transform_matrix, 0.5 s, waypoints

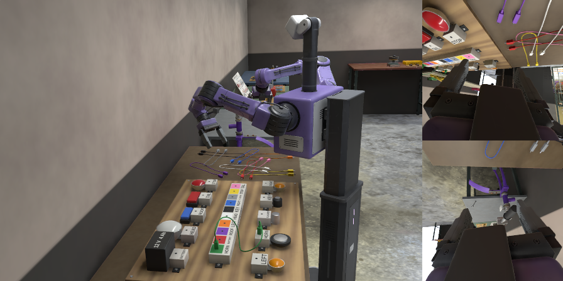R 468 -280 286, 39 -42 -82, 73 68 0, 94. L 462 119 175, -61 9 -79, -14 -99 0, 94. Base. Camera -670 1568 749, 60 -75 -29, -79 -62 -4
right matrix: -0.562 0.731 0.387 0.468 0.600 0.682 -0.419 -0.280 -0.570 -0.003 -0.822 0.286; gripper: 0.094
left matrix: 0.782 -0.144 -0.607 0.462 -0.111 -0.990 0.092 0.119 -0.614 -0.005 -0.789 0.175; gripper: 0.094
base: 0.000 0.000 0.000

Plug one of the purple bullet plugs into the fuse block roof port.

right matrix: -0.567 0.725 0.391 0.469 0.595 0.689 -0.415 -0.276 -0.570 -0.003 -0.822 0.286
left matrix: 0.782 -0.136 -0.608 0.462 -0.104 -0.991 0.087 0.122 -0.614 -0.005 -0.789 0.175
base: 0.000 0.000 -0.030
